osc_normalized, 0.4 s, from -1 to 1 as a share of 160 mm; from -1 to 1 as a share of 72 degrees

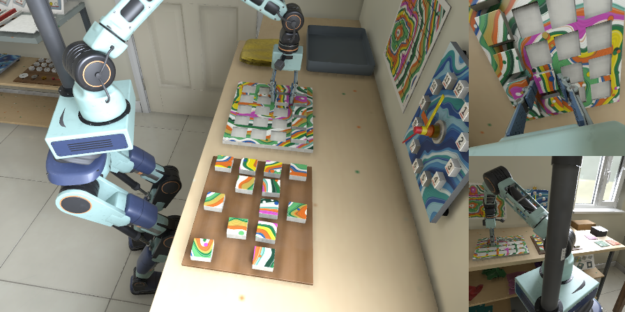R 615 90 41, 0 0 -100, -94 34 0, 51. Camera 270 -843 712, 13 70 -70, 98 -18 -1

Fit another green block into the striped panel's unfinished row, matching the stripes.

[0.000, -0.001, 0.093, 0.000, 0.000, 0.000, 0.26]
